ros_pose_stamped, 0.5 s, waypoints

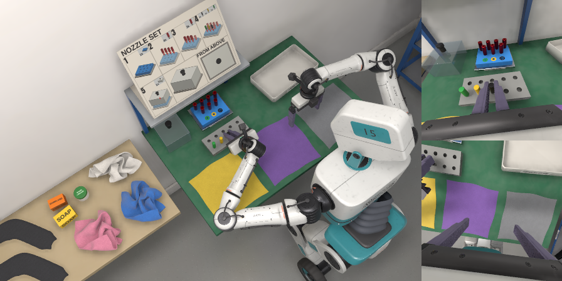R 371 -24 175, 0 0 -100, 0 -100 0, 128. L 550 247 60, 77 0 -64, 0 -100 0, 14. Base. Camera -244 720 1763, 42 -20 -88, -58 -81 -9
right_pose: {position: {x: 0.3714, y: -0.0237, z: 0.1746}, orientation: {x: -1.000, y: 0.000, z: 0.000, w: 0.000}}
right_gripper: {position: 0.1280}
left_pose: {position: {x: 0.5502, y: 0.2475, z: 0.0604}, orientation: {x: -0.905, y: -0.002, z: -0.425, w: 0.000}}
left_gripper: {position: 0.0137}
base: {forward: 0.0000, left: 0.0000, turn_left: 0.000}

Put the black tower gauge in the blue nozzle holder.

right_pose: {position: {x: 0.3714, y: -0.0238, z: 0.1747}, orientation: {x: -1.000, y: 0.000, z: 0.000, w: 0.000}}
left_pose: {position: {x: 0.5526, y: 0.2461, z: 0.0924}, orientation: {x: -0.906, y: -0.001, z: -0.424, w: 0.000}}
left_gripper: {position: 0.0088}
